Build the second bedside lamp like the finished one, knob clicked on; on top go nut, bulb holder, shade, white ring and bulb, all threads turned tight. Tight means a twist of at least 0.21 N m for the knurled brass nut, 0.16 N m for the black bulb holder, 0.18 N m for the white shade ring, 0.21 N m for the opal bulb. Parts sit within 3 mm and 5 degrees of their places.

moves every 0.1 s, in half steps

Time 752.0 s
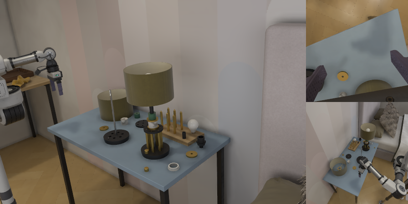C520 R348630678501600500441501581110e267586640

hold
R500512496500510500500
R502532489498524501500
R503548484499536503500
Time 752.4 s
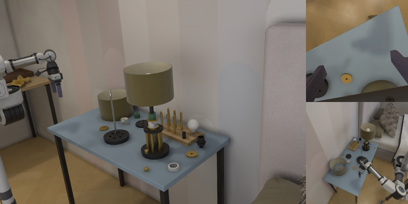C520 R348634677500600499450501586110e267588640

R503552484499540503460
R502554482499542503460e494532507
R502554482498542501460e493530505
R502554482499542503460
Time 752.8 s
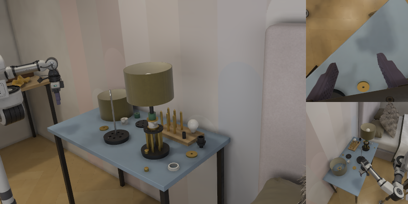C520 R349644674499600499477501597060e266595642

R504552481501542502473
R504552481501542502500
R502552482500540500500
R503554484499540503500e495530504
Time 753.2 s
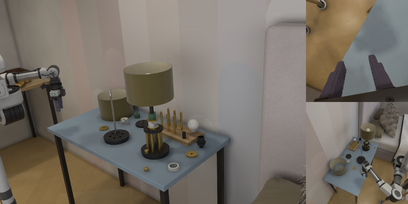C520 R349655670497600500506500600040e265602643

R503554484499542503500e500526504
R504552483501542502500e501522504
R502552482501542502500
R502552482501540502500
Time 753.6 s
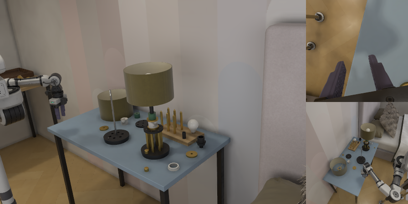C520 R350666667495600501535501594040e265607644

R502552482501540502500
R504554483501542502500
R503552484501542502500
R503552484501542502500
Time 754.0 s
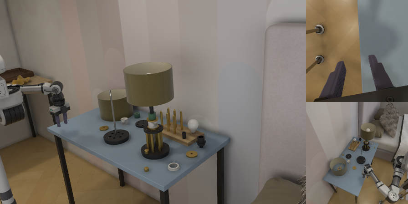C520 R350677663495600503560501580040e265613644

R502552482500540500500e497516499
R504550481500538500500e498514501
R503546486503536501500
R503534490503526501500
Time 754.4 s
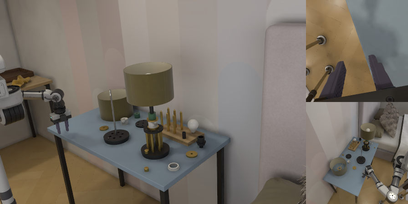C520 R351687660495600506579501561040e265617645

R500516496500512500500
hold
R500500500500500500500
R500500500
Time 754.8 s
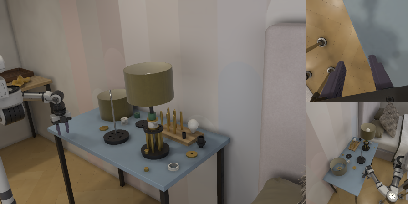C520 R351688660495600506581501559040e265617645

R500498500
R500488500e500490500
R500474500e499474498
R500458500e499458498
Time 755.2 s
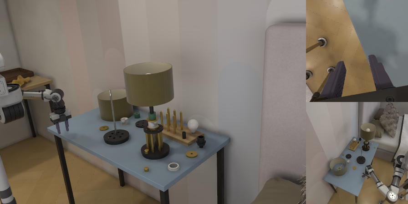C520 R351684660495600506581501559040e265615645

R500446500e499448498
R500440500e499446498
R500444500e499446498
R500450500e499450498
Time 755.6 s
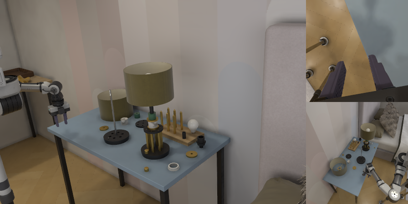C520 R351673660495600506581501559040e265604644

R500456500e500452500
R500464500e500458500
hold
R500496500
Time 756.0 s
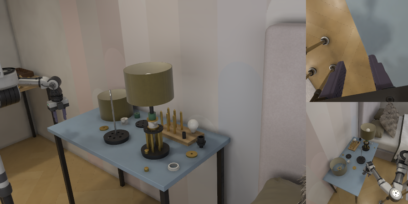C520 R351667660495600506581501559040e265596645

hold
hold
hold
hold
B500499500
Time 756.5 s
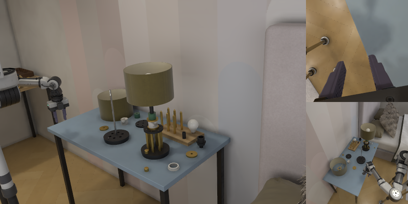C520 R351667660495600506581501559040e265597645

B502495502
B504489505
B506482508
B508475510
